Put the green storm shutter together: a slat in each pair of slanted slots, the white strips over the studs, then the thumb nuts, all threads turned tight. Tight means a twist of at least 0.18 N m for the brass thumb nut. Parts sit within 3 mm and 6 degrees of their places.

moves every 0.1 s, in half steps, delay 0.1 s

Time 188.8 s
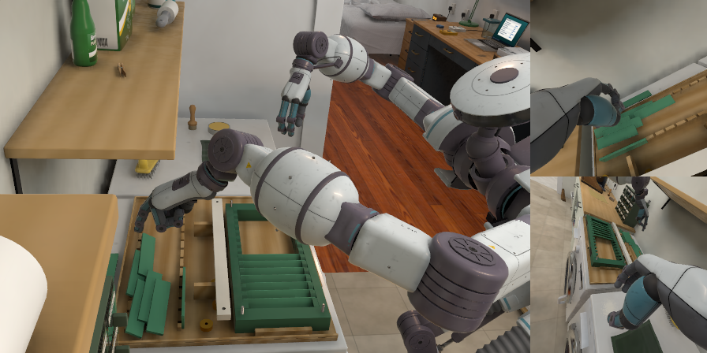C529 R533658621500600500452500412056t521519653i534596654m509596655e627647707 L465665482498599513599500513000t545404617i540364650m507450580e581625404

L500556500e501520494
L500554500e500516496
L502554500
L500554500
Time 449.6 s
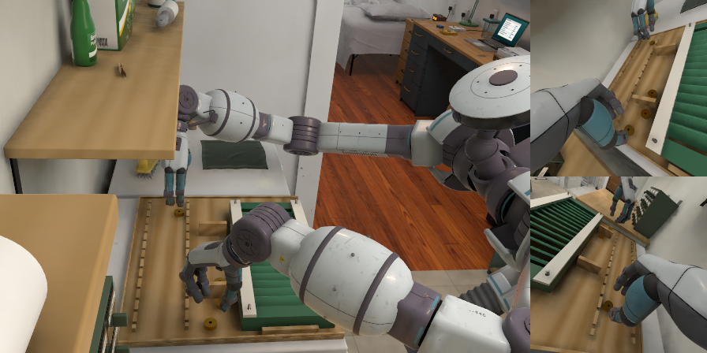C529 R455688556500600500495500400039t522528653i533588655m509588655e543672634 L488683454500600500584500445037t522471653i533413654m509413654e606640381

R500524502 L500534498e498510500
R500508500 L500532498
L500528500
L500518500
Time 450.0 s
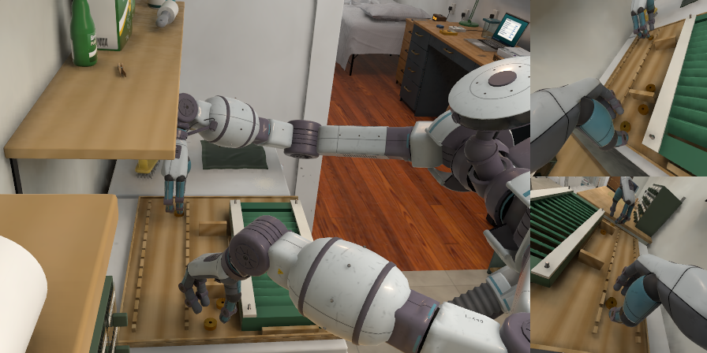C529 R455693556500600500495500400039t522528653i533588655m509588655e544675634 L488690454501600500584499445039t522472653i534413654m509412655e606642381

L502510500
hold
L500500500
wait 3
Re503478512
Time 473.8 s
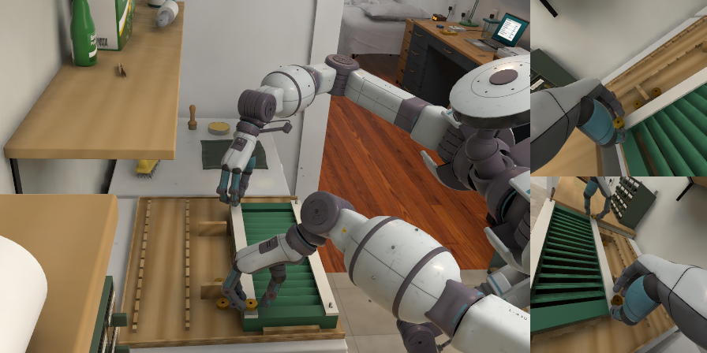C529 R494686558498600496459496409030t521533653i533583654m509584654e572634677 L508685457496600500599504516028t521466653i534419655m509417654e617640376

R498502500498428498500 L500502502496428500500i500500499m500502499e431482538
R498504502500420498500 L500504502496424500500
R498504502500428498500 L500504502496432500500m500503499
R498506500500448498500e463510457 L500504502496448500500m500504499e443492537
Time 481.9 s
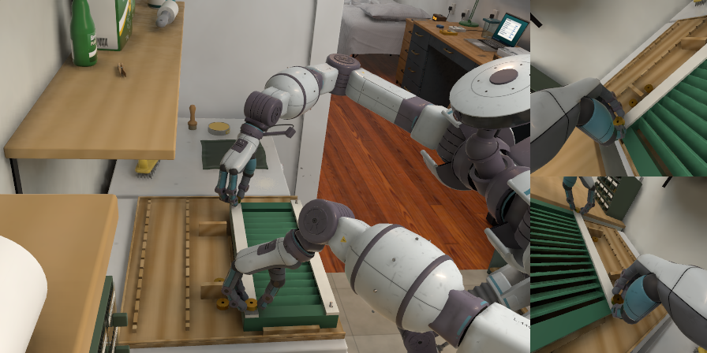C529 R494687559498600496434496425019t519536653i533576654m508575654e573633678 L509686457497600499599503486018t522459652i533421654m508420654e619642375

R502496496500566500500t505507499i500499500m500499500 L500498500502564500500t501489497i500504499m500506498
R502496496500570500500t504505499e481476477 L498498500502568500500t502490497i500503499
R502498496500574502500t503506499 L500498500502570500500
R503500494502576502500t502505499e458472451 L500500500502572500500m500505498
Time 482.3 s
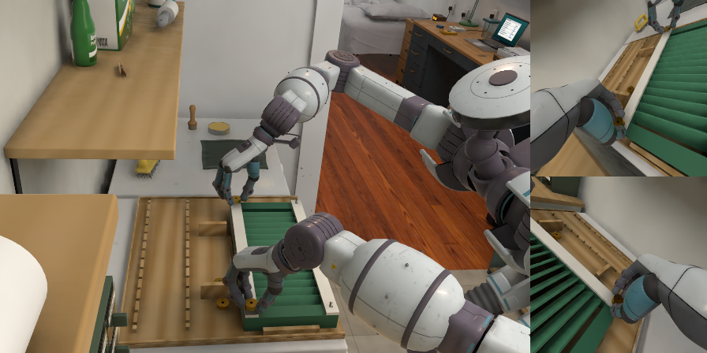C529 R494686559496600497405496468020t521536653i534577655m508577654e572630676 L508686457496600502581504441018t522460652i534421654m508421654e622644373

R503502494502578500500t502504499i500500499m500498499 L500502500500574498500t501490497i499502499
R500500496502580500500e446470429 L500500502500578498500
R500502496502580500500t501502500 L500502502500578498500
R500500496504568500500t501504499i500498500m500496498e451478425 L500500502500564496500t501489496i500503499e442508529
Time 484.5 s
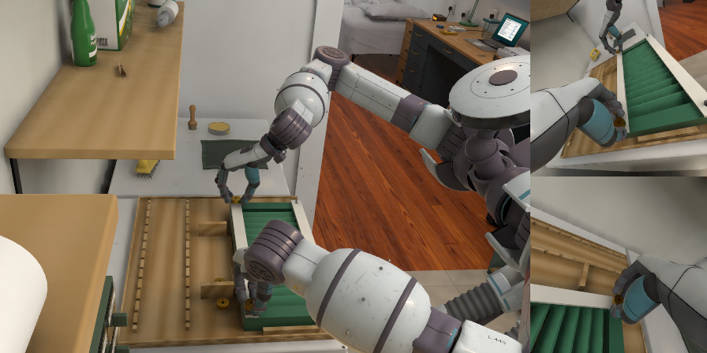C529 R495686558495600501401495516023t522536653i533578654m509581655e561624663 L508685457498600504545504411024t522463653i534419654m508419654e615647376

R496498503498426500500t500499500e548510554 L502500502500428500500
R496500503498428500500i500503500m500501500 L500502500500430500500
R496498502496428500500 L500502500500430502500
R498500502496430500500t499499500e521520525 L502500500498432502500
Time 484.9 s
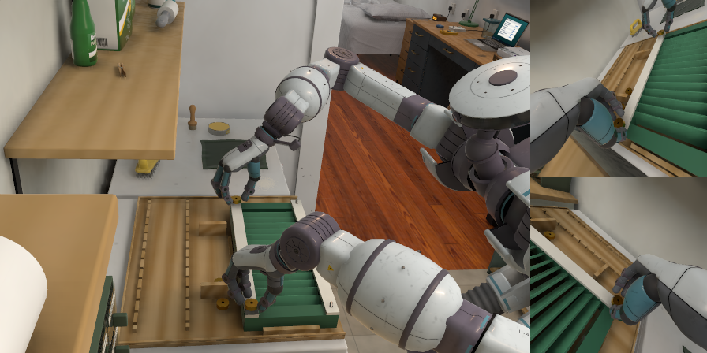C529 R494686558496600499408496461028t522534653i533581655m509583654e571628675 L508685457497600502585504447025t522464652i534418654m508418654e622644373

R498500502498434500500 L500500500498434502500t500501501
R498500500498434500500 L500500500498436500500t499503501i500499500
R498504500498434500500 L500504500498436500500m501499500
R496502502498434498500 L500502502498434500500
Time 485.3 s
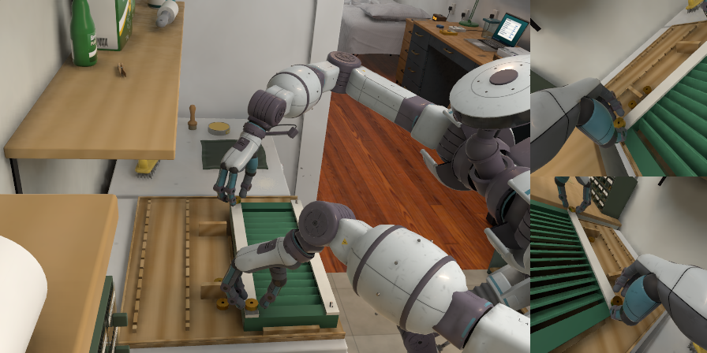C529 R494686558497600497439495421030t522533653i533583655m509583654e573632678 L509685457496600501600504493026t522465653i534418654m508417654e620642374

R498502502498432498500t500501500 L500502504498434500500
R498504500500430498500 L500502502498430500500t500501500e438484533
R498504502500424498500e451528454 L500502502496424500500
R498504502500424498500 L498502502496426500500m500501500
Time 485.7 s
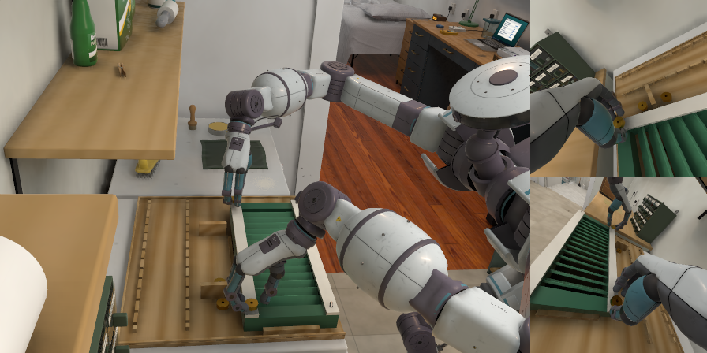C529 R494686558499600495485495401030t521532653i533583655m509583654e567639673 L509685458496600500591503542029t522466653i534417654m509416654e609640380

R498504500500440498500 L498502502496442500500i500500501
R500506500500460498500 L500504500496462500500
L502500498496482500500m500502500
L502500500498494500500
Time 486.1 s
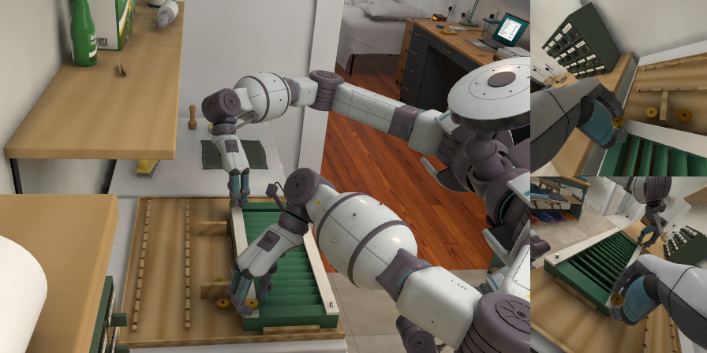C529 R494687559501600495530494405030t522533653i533583655m509583654e559644665 L508686458497600497566504575029t522467653i534417655m509416655e597638387

Lm500501500
L500500500
Rt500502500i500497500m500498500 Lt500499501i500504500
R500500500502500498500t500504500i500495500m500496500 Lt500496501i500506500
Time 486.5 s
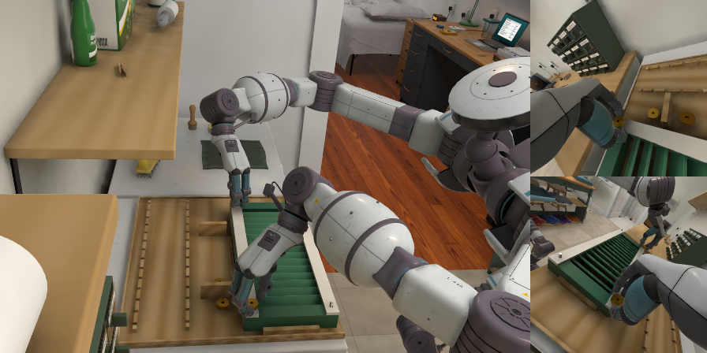C529 R494687558502600495531495405030t522533653i533583655m509583654e559644664 L508686458497600497564504577029t522467653i534417655m509417655e596638388

R500500500 L500500500500502498500t500496500
R500500498502502500500t500500501i500496500m500496500 Lt500499499i500503499m500502499e500494502
R500500498500508500500t500503499i500499499m501500500 L500500500500508500500t500496498i499505498m500504498
R500500500500522500500t501512497i499495499m500497499 L502500500500520500500t500491497i499507497m500506498
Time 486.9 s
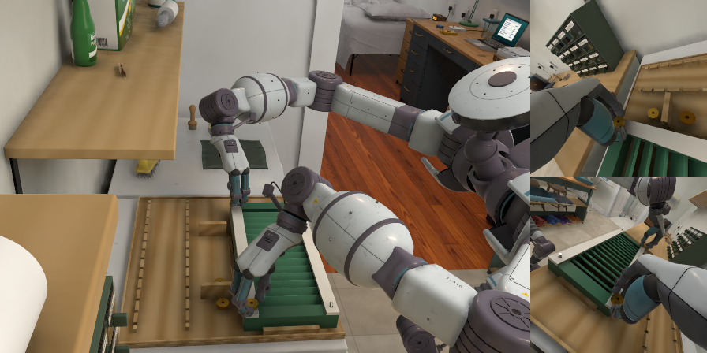C529 R494687558502600496531496405024t522535653i533579655m509579654e558643664 L508686458498600497564504576024t522463653i534420656m509417655e596638388

R502500500500540500500t502520494i499492497m500494497e526490531 L502500498500538500500t501486496i499509497m499508497
R504496498500560502500t502517495 L502498498500558500500t502482495i498511497m499510497e557506463
R504496497500574502500t503517496i499491498m500495499 L504498498500572500500i498511497
R504494497498576502500i499492498 L504496497502574500500
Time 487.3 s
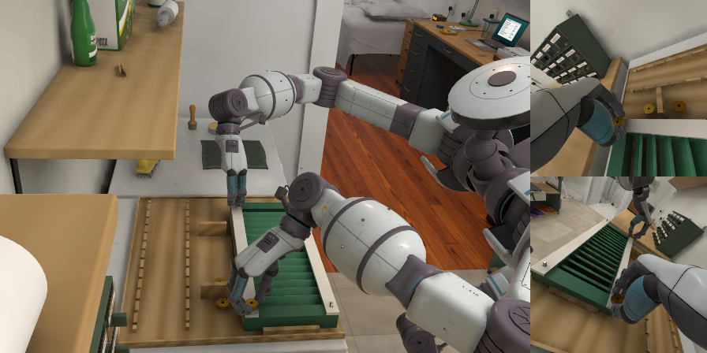C529 R494687559501600497502497400018t520537652i533577654m509576652e564641670 L508686458498600497583504556018t522460652i534422654m508420653e603639383

R502496496498572502500t504516496m499497499e538468533 L500498496504570500500t501485495e569512462
R502496496498568502500t505514496i499494498 L500498496504566500500t501487496i499509497m500508497
R502496496500566502500t505512497i499496498m500499499 L500498496502564500500t500488497i499508498m500506498
R503496494500566502500t505509498i499497499m501500500 L498498496502564500500t500489497i499507498m500505498
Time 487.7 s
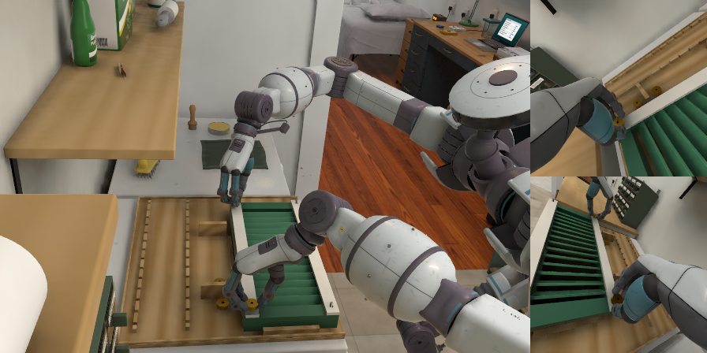C529 R494687559499600496450496414018t519537653i534576654m508575653e572635677 L509686457497600498600503506017t522460652i534423654m508421654e617641376

R503496494500566504500t505508498 L498498498504564500500t500490497i499506498
R500496496500566502500 L498498498504564500500t500491498i499505499m501504499e515506494
R501496494500570502500 L498500498502566500500i499504499m501503499
R503498494502574502500m499499499 L498500498502570500500t500492498i499503499
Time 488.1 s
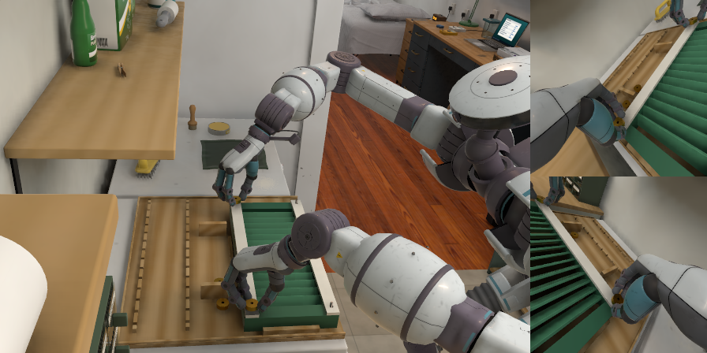C529 R494687559497600497415496448019t520537653i533577654m509577653e572631677 L508686457497600500591503459018t522461652i534424654m508421654e622644373

R503498494502576502500t504509498m499498499 L498500498502574498500t500493498m500502499
R501498494502578500500t504510498i499495499m499496499e451470440 L498500498502574498500t500494498i499502499e462514516
R499498494502580500500t504511498i499494499m500495499 L498502498502576498500m500501499
R501500494504580500500m500495498e443470421 L498502498500578498500t500492498
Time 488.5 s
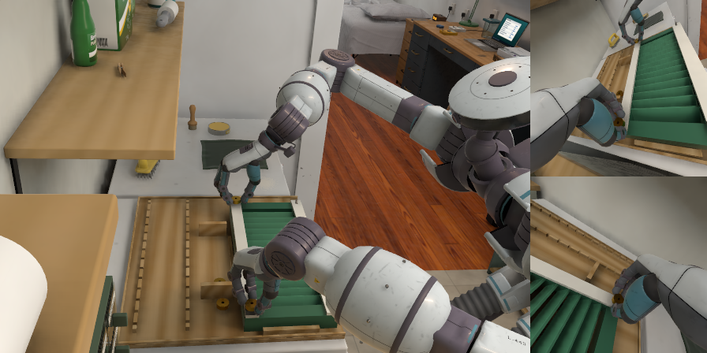C529 R495687558496600499400496502019t521538653i533577654m508578653e565627668 L508686457497600503557504418019t522462653i533423654m509421654e618647375

R499500494504568500500t503510498m500495498 L498502500500566498500t500491497i500504499m500502499
R498500496504550500500t503508498i499495498m500496498 L498502500500550498500t500489497i500505499m500504499
R500500496504530500500t503506499i500496499m500497499 L498502500500530498500t500487497i499506499
R500500496502512500500t503505499i500497499m500498499 L500502502t499487497m500505499
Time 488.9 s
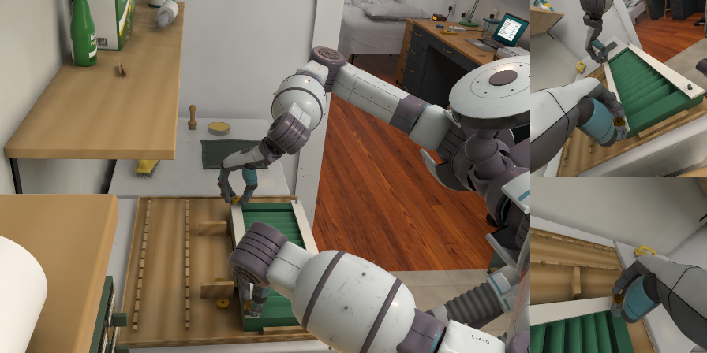C529 R495687558496600502413495549019t521538653i533577655m508577653e555623654 L508686456498600505512505401019t523461652i534423654m509421653e607650380

Ri500496499m500497499
Rt503504499 Lt499489497m500504499
Ri499496499 L500502502498500498500t499491498i500504499m500503499
R498500498t501502500i499498500m500498500 Lt500496499i500502500m500501500e498492502
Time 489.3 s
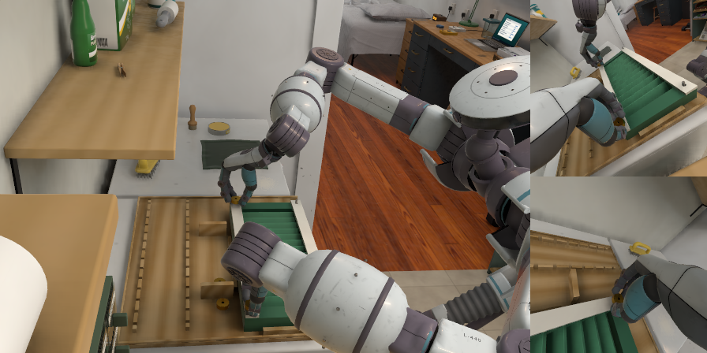C529 R495687558495600502416495554019t522538653i534577655m508578654e554623652 L508686456499600505507505400018t522461653i533423655m509422654e606650381

R498500498500498500500t499500500i500501500m500501500 L500504500498498498500t500499500i500499500m500499500
R500500500500486500500 L500502500498488500500t500500499
R500498500500472498500t500499500i500501500m500501500e519496526 L502500502498472500500t500501500i500499500m500499500
R500496500500450500500i500501500m500501500 L502498502498452500500i500499500m500499500
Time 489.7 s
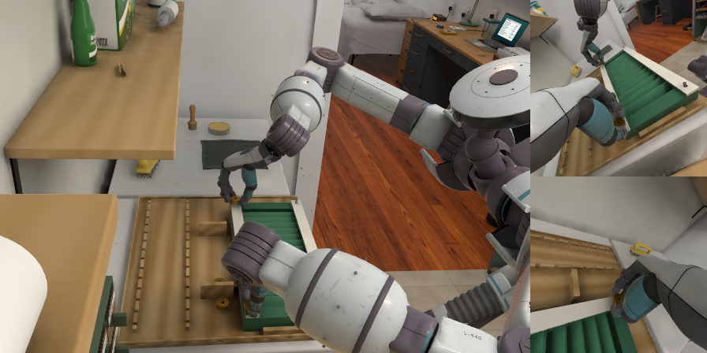C529 R495687558495600502414495550021t521537653i534578655m508579654e555623654 L508686456499600504511504401021t523463653i534422655m509420654e607649381

R502494502500430500500t500498500i500502500m500502500 L502498502500432500500t500501500i500498500m500498500e558484471
R502496504500422500500t500497500i500504500m500504500 L503494504500424502500t500502500i500497500m500497500
R500496504498422500500t500496500i500503500e552524569 L504496502500426502500t500502500m500498500
R496500503498424500500t500498500i500503500m500501500e551512561 L502500502500428502500
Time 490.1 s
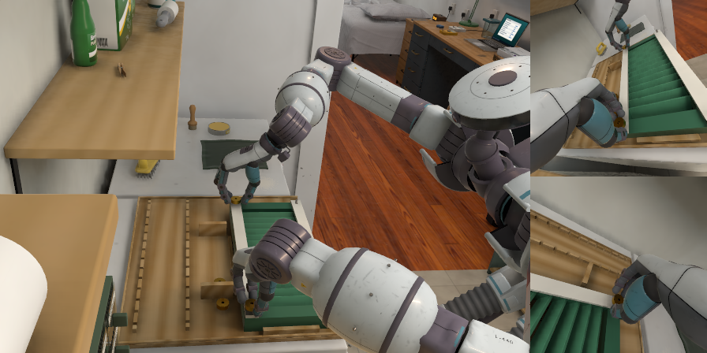C529 R495686558495600502400495506026t521535653i534580655m508582654e563625665 L508685457498600502554503416025t522465653i534420655m509418654e616646376

R496500503496426500500 L500500500500430502500i500498500
R496500502496428500500e534520538 L500500500500430502500
R496498502498430500500 L500498502500432502500t499501500
R498498502498432500500 L500498502500434502500m500499500
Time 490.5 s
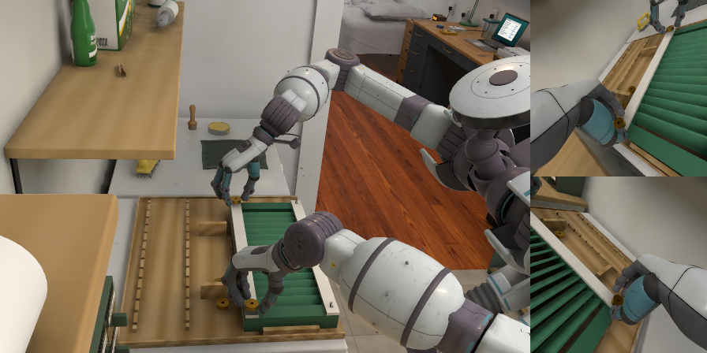C529 R494686558496600499412496452030t521533653i534583655m508583654e572629675 L508685457497600501589503455028t522466653i534418655m509418654e622643373

R498500500498434498500 L500502502498436502500
R498502500498434498500m501501501 L500500502498436502500
R498502500498434498500 L500500502498434500500t500501500
R498502502498432498500 L500502502498432500500
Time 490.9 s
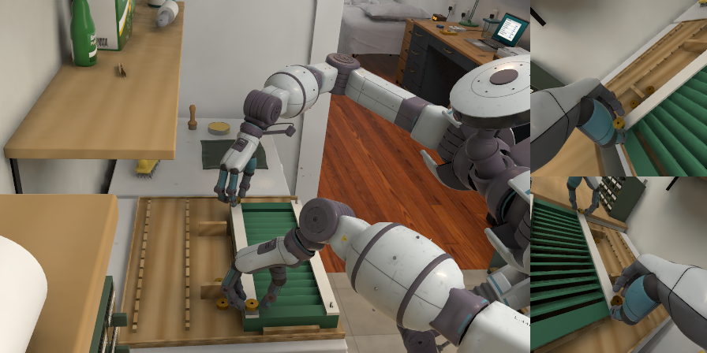C529 R494686558497600497446496416030t521533653i534583655m509583654e572633677 L508685457496600500600504501029t521467653i534417655m509417654e618641375

R498502502498428498500 L500502504498430500500
R498504500498422498500 L498502504496426500500e426480541
R498504500500422498500e452522450 L498502502496426500500
R498504502500436498500 L498502502496438500500
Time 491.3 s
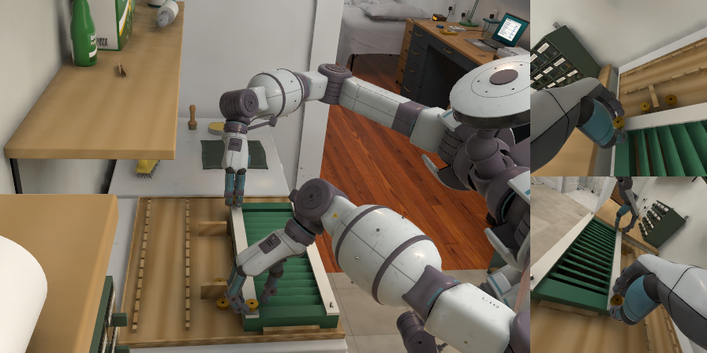C529 R494686558500600496497496400030t521533653i534583655m509584655e565641671 L508686458497600499586503551030t521467653i534417655m509416654e606639382

R500504500500456498500 L500502502496456500500
R502502498500478498500 L500502500496478498500
hold
R500498500 L502500500
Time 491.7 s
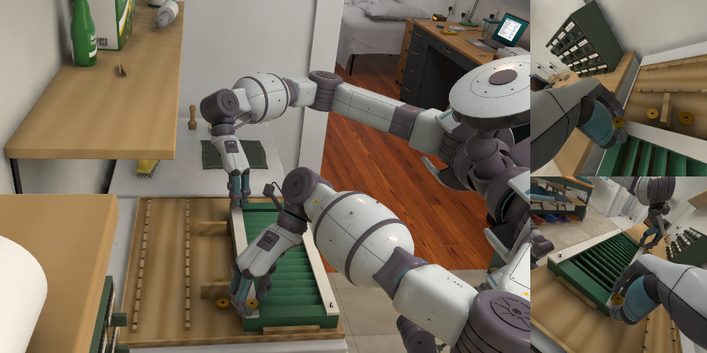C529 R494687558502600495531495405030t521533653i534583655m509584655e559644664 L508686458498600497564504577030t521467653i534417655m509416654e596638388

L502500500500500500500
Rt500502500i500497500m500497500 Lt500498500i500503500m500502500
Rt500505500i500494500m500494500 Lt500495500i500505500m500500501
R502498502500502498500t500505500 L502500502500502502500m500499500
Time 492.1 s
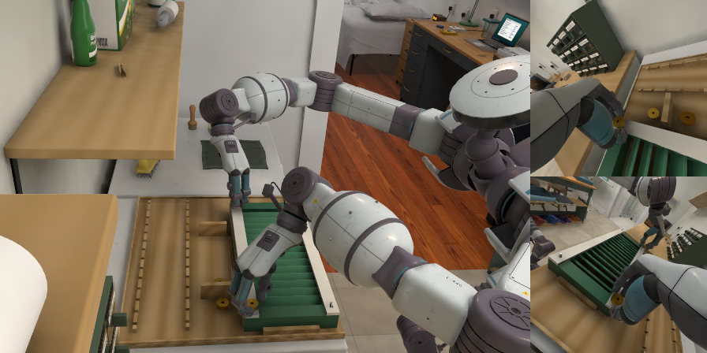C529 R494687558502600496531495405030t521533653i534583655m509583655e558644664 L508686458498600496564504577030t521467653i534418655m509416654e596638388

Rt500503499i500498499m500498499 Lt500496500i500501500m500499500
R500498500500504500500t501508498i499497499m499498498 L502500500500506500500t500499500i499503499m500503499
R500498498500518500500t502510497i499496498m499497498 L500498500500518500500t501494498i499506498m500506498
R502498498500536500500t502510497m499496498e525488529 L502498498500534500500t501488496i499510497m500509497
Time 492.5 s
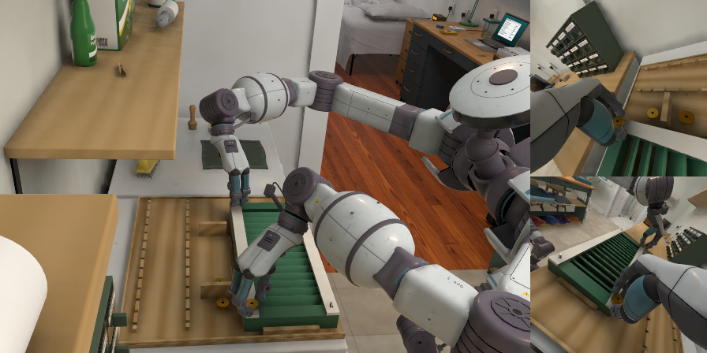C529 R494687559503600496530495405022t521536653i534579654m509578654e559644664 L508686458497600496566505575024t522462653i534420655m509416655e597638388

R504496498502556500500t502512497i499495498m500496499 L504498498502554500500t501486495i499510497m500509497
R504496498500572502500t502512497i499494499e546474550 L504496498502570500500t501487496i499509497m499509497e572506458
R504496497500576502500t502513497m500497499 L502496496502574500500
R504494498498574502500 L502496496502572500500
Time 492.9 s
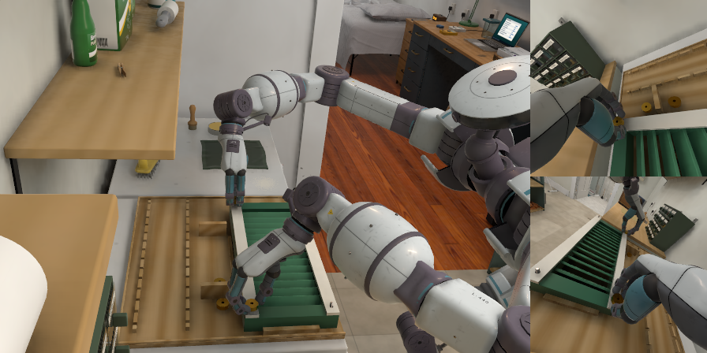C529 R494687559501600496491497401019t521537653i533578654m509575653e566640672 L508687458497600497589504546018t522459652i534423654m509419654e607640381

R502498496498570502500t503514497i499493498m500496499e533468524 L500496496502568500500
R502496496500566502500t503512497i499494498m500497499 L498496496502564502500i498507498
R502496498500566502500t503511498i499495499 L498496496502564502500
R502498498500566502500t503509498i499496499m500498499 L498496496502564500500i499506499m501506498
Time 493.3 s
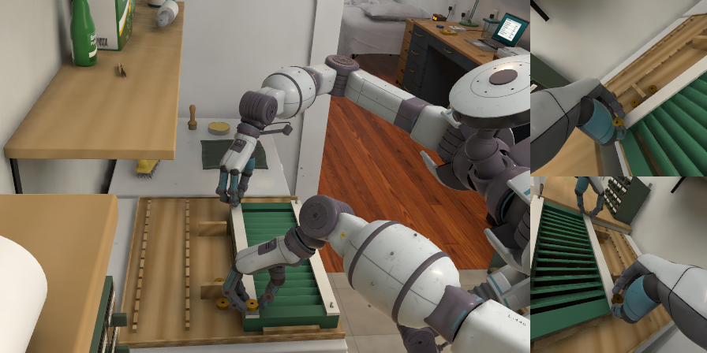C529 R494687559499600496442497419019t520537653i534577654m509576653e573633677 L508686457496600499600504496017t523460652i534425654m508420654e619643375

R502496498502566502500t503508498i500497499m500499499 L498496496504564500500t500488497i499506499e519506492
R500496496502568502500t503506499i500497499 L498498498504566500500
R500498496502572502500t503505499m500499500 L498498498502570500500t499490497i499504498m500505498
R500498496502576502500 L498498498502572500500i499504499m500504499
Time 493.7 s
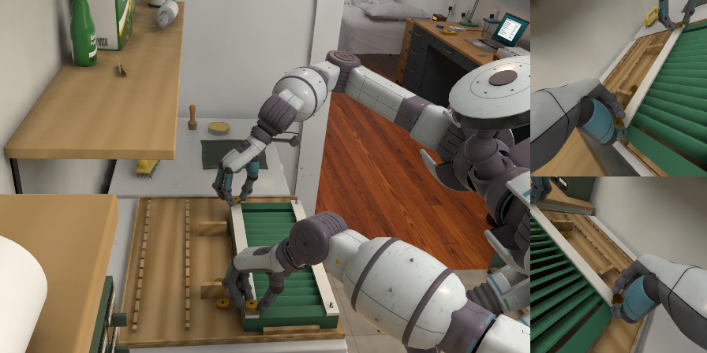C529 R494687559497600498410496457020t520537653i534578655m509577653e572630676 L509686457496600501587504450018t522460652i534425654m509420654e623645373

R500498496502578500500e453472442 L498498500502574498500t499492498i499502499e468510512
R500500498502580500500t502506499m500496499 L496498500500576498500m500503499
R500500498504582500500e443470421 L496500500500578498500
R498502498504572500500 L496500500502570498500
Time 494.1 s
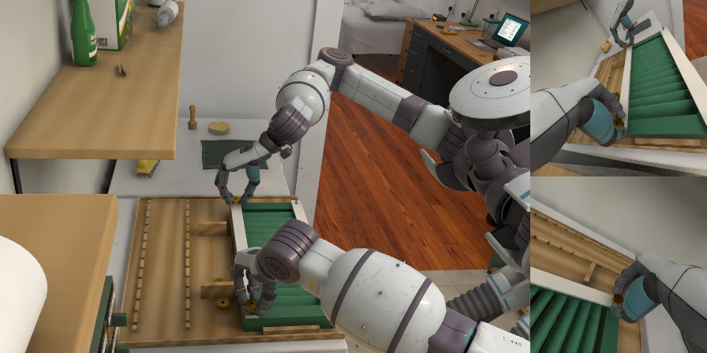C529 R495687558496600499401496513020t521538653i534577654m509578655e563625665 L509686456497600503547504412019t522461653i533424654m509420654e616647376

R498502498504554500500 L496500500502554498500
R500502498504534498500t502504499m500497499 L498500502500534498500
R500502500504516498500i499499500
hold
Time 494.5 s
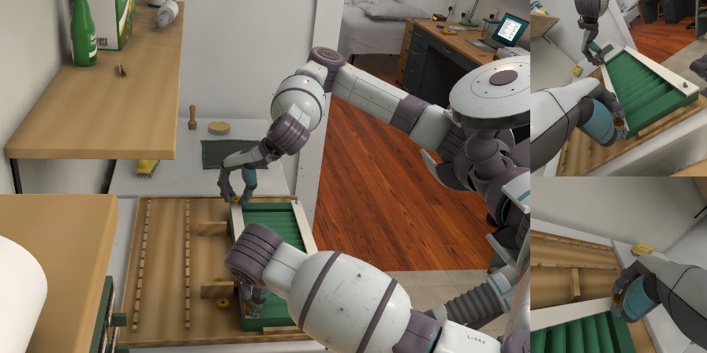C529 R495687558496600502415496552019t521538653i534577654m509578654e555623653 L508686456499600505509505400019t522461653i533424654m509420654e607650381

hold
Rt501503499
R500502500500500500500 L500500500
hold
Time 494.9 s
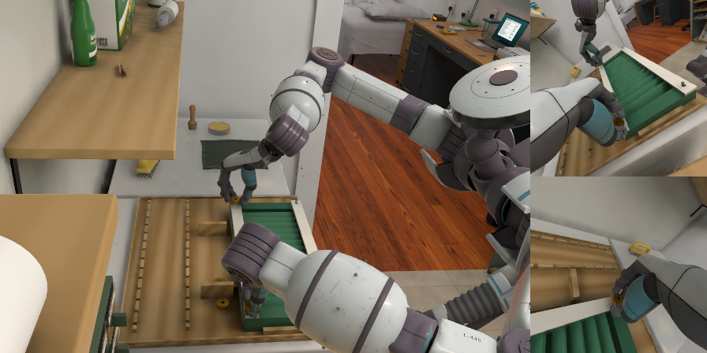C529 R495687558496600503416495554020t522538653i533578655m509578655e554623652 L508686456500600504508504400019t522461653i533424654m509420654e606650381

hold
hold
L500500500
hold
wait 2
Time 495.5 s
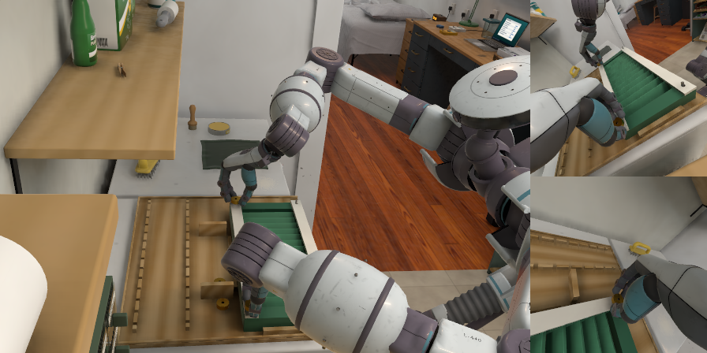C529 R495687558496600503416495554020t522537653i533578655m509578655e554623652 L508686456500600504508504400019t522461653i533424654m509420654e606650381

Rt500502500m500498499 L500500502t499494498i500502499m500502499
R500500500500496500500t500501500i500499500m500499500 L498500504500496500500t500498500i500501500m500501500
R500498500500482500500t500499500i500501500m500501500 L498498504500482500500t500501500i500499500m500499500
R500498500500466500500 L500496504500466502500
R502498502498444500500t500499500i500501500m500501500e539510559 L502496504500446502500i500499500m500498500
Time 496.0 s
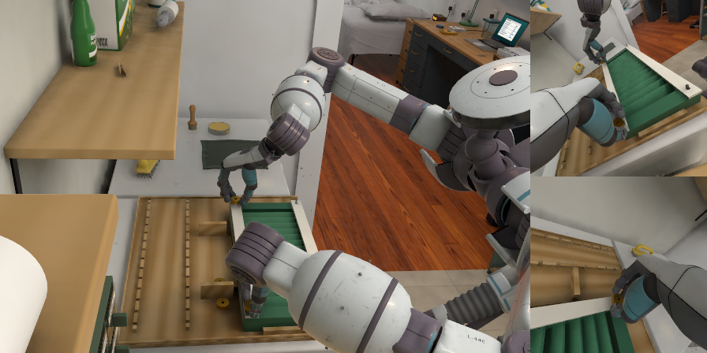C529 R495687558496600503411495546022t522536653i533579655m509579655e555623654 L508686456499600504517504402021t522463653i533423654m509419654e607650380

R502496502498426500500t500499500i500502500m500501500 L502498502500430500500t500500499i500498500m500498500
R500494504498420500500t500497500i500503500m500503500 L504498502500424500500t500501500i500497500m500498500e555480475
R498498504498422500500i500503500e551524565 L502496502500426502500t500501500m500499500
R496498502496426500500t500499500i500503500m500503500e548510554 L500498502500428502500m500501500
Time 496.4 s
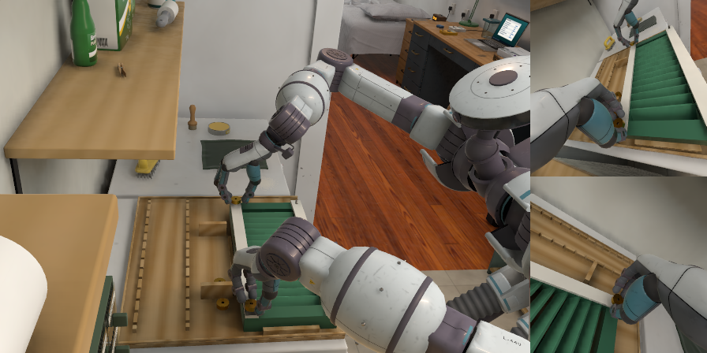C529 R495686558496600501400496494026t522534653i533581655m509581655e564627667 L508686457498600502563503423025t522464653i533421654m509417654e617647375

R496498502496428500500t500499500 L500500502502430502500t500501500i500498500m500501500
R496498502496430500500e532516536 L500502500500432502500t500502500i500497500m500500501
R496500502496430500500 L500498500500434502500e498496502
R498500502498432500500 L500498502500436502500m500499500
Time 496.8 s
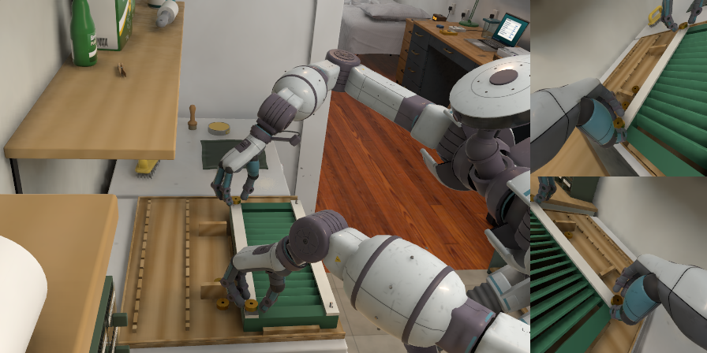C529 R494686558497600498418496443030t522533653i533583655m509583655e572629676 L508685457497600502593504464028t521466653i533418654m509417654e622643373

R500502500498434500500 L500504502498436502500
R498500498498434498500 L498502502498436502500
R498502500498432498500 L500502502498434500500e453490520
R498502500498430498500 L500500502498432500500
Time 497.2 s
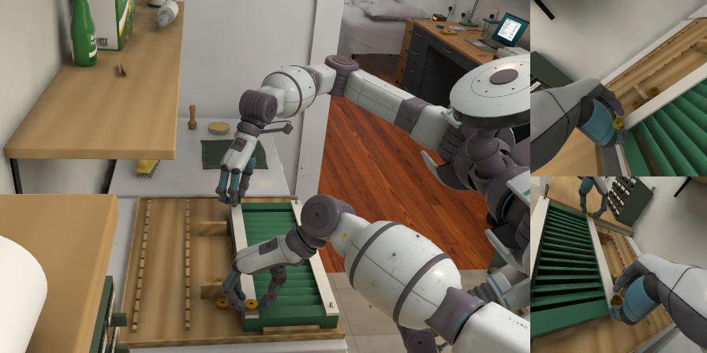C529 R494686558498600497455496411030t522533653i533584655m509583655e572634677 L508685457495600500599505512029t521467653i533417654m509417654e618643375

R498502502498428498500 L500500502498430500500e433480538
R498500502498422498500 L500500504498424500500m500501500
R500504500500426498500 L500502502496428498500
R498508500500442496500 L498506502496444498500
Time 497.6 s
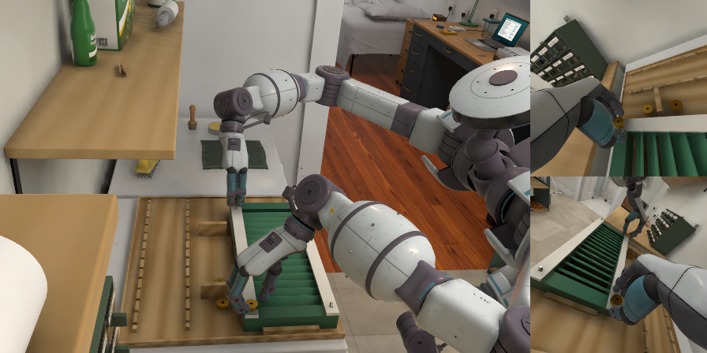C529 R494686559500600495509495401030t522533653i533584655m509583655e564641670 L508685458496600499579504561030t521467653i533417654m509416654e605640382

R498504500500464496500e472506466 L498504502496466498500
R500502500500484498500 L502502500498484498500m500502500
R502496498 L504500500
L502500500498500500500
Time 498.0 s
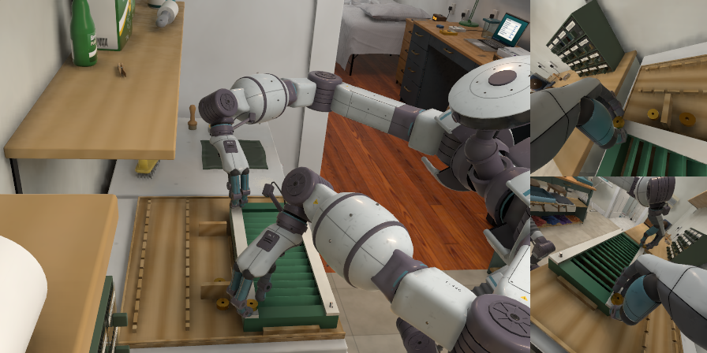C529 R494687558502600495531495405030t522533653i533584655m509583655e558644664 L508686458497600497564504577030t521467653i533417654m509416655e596640388

Li500500501
Lm500502499
Lm500502499
Rt500501501i500498500m500498500 Li500502500
Rt500505500i500494500m500494500 L502500502t500497501i500505500m500501500
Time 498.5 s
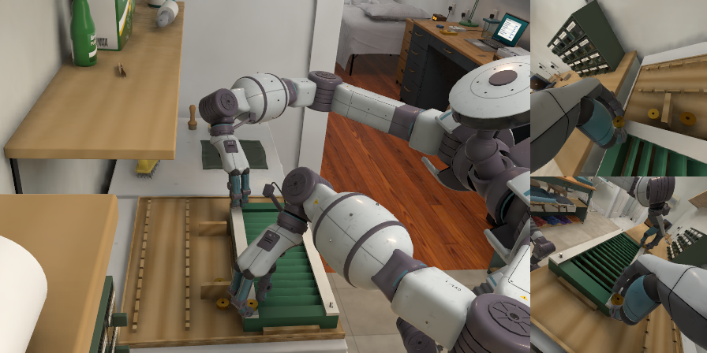C529 R494687558503600496531495405030t522533653i533584655m509583655e558644663 L508686458497600496564505577029t521467653i533417655m509417655e596640388

R502500502 L500500502500502498500i500506500
R502500502500502500500i500498499m500498499 L500500502t500496500i500501499
R500500500500504500500t500508498i500497499m500498498 L502500502502504500500t500499499i500503499m500502499
R500500500500516500500t501510498i499496499m500497498 L502500502502514500500t500495498i499505498m500504498e515496490
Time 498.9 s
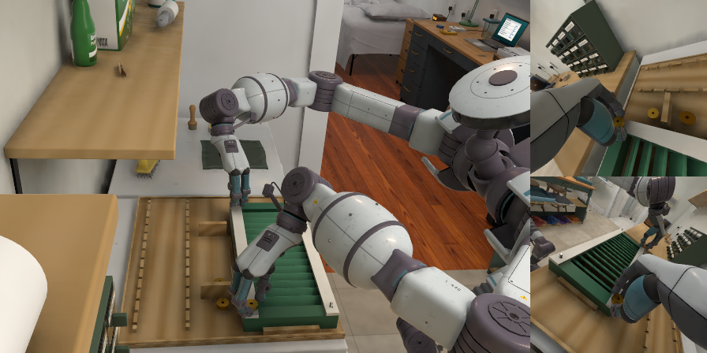C529 R494687558503600496530495405022t521536653i534579654m509579654e558644664 L508686458498600497565504576025t522463653i534419655m509416655e596640388

R502498500500532502500t501511497i499495499m500496498 L502500500500530500500t501490497i499509498m500507498
R504498498500552502500t501512497m500496499 L504498500500552500500t501483495i499511497m500510497
R504498498500570500500i499494498m500496499e547478548 L504498500502570500500t502482494i498512496m499512496e570512454
R504496498500576500500t502510497 L504498498502574500500t502484495i498511497
